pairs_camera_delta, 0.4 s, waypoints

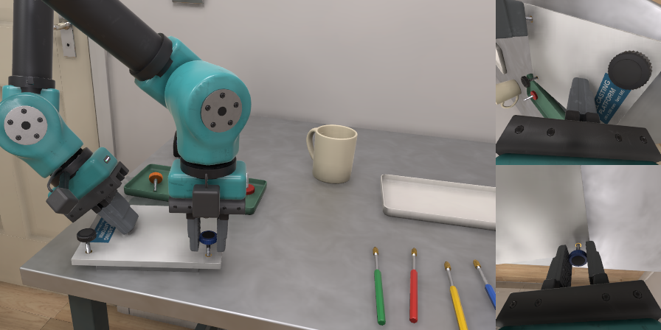R -53 96 620, -3 91 41, 100 3 2, 24. L -180 81 680, 62 72 31, -78 56 26, 0. Camera 396, 3 -91 -41

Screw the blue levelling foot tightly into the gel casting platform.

R: position x=+0 y=-1 z=+1 rotation rx=-1.4 ry=+42.4 rz=+19.5 grip=-6 | L: position x=+0 y=+7 z=+4 rotation rx=-0.3 ry=-0.4 rz=+0.5
